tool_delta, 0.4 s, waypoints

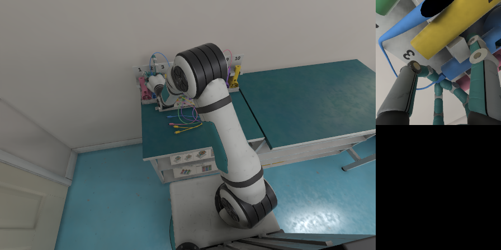R -206 564 736, -41 7 91, -91 -5 -41, 9, tips 0 -12 132, 90 -31 144, 6 11 133, -7 11 132, -89 -29 145. Base. Head -10 56. Camera 756, 0 83 56, 100 0 0

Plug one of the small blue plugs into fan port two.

R509501499500501501491t500513490i499502501m494489490r507488490 B500499500
